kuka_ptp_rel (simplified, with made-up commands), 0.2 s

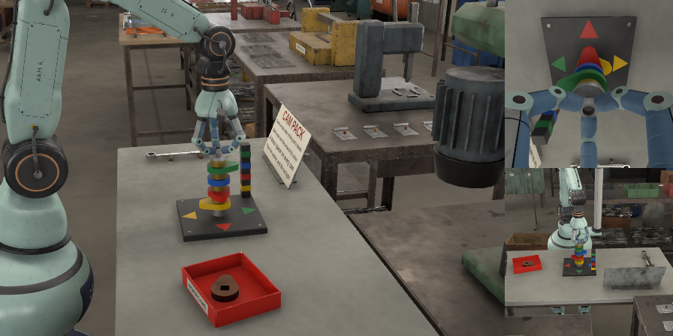R joints -13 -5 117 -4 57 -135, 342 76 169, 1 -1 -100, -87 50 -1, 14, tips 0 -16 131, 13 7 131, -13 7 131. Torso joints 162. Base. Camera 186 -1155 640, 17 91 -38, 98 -19 0

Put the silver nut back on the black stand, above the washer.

PTP_REL {A1 0.10, A2 0.23, A3 0.32, A4 0.00, A5 -0.55, A6 -0.07}
GRIP(0.6)
